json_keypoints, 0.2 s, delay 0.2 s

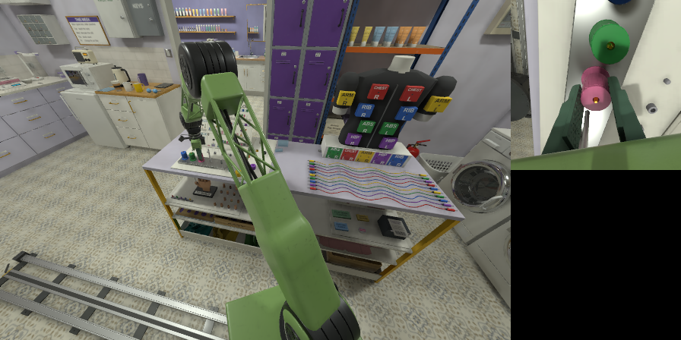R 910 264 898, 1 0 -100, 100 -1 1, 31. Base. Head -16 40. Camera 22 172 1495, 74 -21 -64, -27 -96 0
{"arm": {"points": [909.5, 263.8, 1018.0, 884.8, 264.1, 897.8, 936.0, 263.3, 898.2]}, "base": [0.0, 0.0, 0.000], "head": [-0.273, 0.697]}

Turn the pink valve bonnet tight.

{"arm": {"points": [909.5, 264.4, 1018.2, 891.2, 278.6, 898.0, 929.1, 248.9, 898.4]}, "base": [0.2, 0.2, 0.000], "head": [-0.274, 0.697]}
